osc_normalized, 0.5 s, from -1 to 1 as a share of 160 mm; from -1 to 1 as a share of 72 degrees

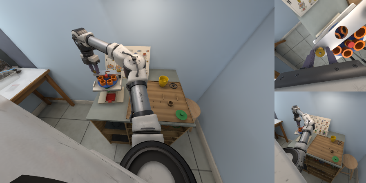R 614 530 1013, 0 0 -100, -4 -100 0, 37. Base. Camera 242 33 1399, 61 28 -74, 41 -91 0

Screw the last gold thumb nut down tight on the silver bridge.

[0.001, -0.002, 0.002, -0.002, -0.001, 0.763, 0.32, 0.000, 0.000, 0.000]
